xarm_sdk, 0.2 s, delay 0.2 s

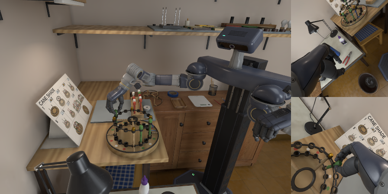R 608 -251 162, 1 -2 -100, 100 -7 1, 10, tips 14 31 124, 23 54 125, 6 59 125, -10 43 56, -22 42 51. L 249 299 231, 0 -1 -100, -82 57 0, 7, tips 15 -31 125, 15 -62 125, 6 -44 74, -10 -41 66, -21 -39 59. Base. Camera 892 497 639, -48 -76 -44, -85 52 3
right.set_servo_cartesian([608.2, -250.8, 162.3, 179.2, 0.9, 85.8])
right.set_gripper_position(92)
right.move_thumb(13.5, 31.1, 124.0)
right.move_index(23.2, 53.8, 125.0)
right.move_middle(6.3, 59.1, 125.4)
right.move_ring(-10.0, 43.2, 55.8)
right.move_little(-21.7, 41.7, 51.2)
left.set_servo_cartesian([248.5, 299.1, 231.5, -179.8, -0.3, -125.0])
left.set_gripper_position(61)
left.move_thumb(15.0, -31.1, 124.5)
left.move_index(15.3, -62.3, 125.4)
left.move_middle(6.5, -43.6, 74.4)
left.move_ring(-10.2, -40.5, 65.8)
left.move_little(-21.5, -38.7, 59.2)
base.move(0.0, 0.0, 0.0)

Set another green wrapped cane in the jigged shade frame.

right.set_servo_cartesian([607.6, -250.0, 144.9, 179.1, 0.9, 85.8])
right.set_gripper_position(0)
right.move_thumb(12.4, 42.2, 120.9)
right.move_index(23.0, 52.9, 124.8)
right.move_middle(5.9, 50.0, 121.3)
right.move_ring(-10.2, 43.5, 55.6)
right.move_little(-21.2, 41.4, 51.4)
left.set_servo_cartesian([248.1, 299.3, 231.3, -179.8, -0.3, -125.0])
left.set_gripper_position(59)
left.move_thumb(15.0, -31.6, 124.9)
left.move_index(14.8, -62.6, 125.4)
left.move_middle(6.5, -43.7, 74.5)
left.move_ring(-10.3, -40.8, 65.6)
left.move_little(-21.2, -38.8, 59.2)
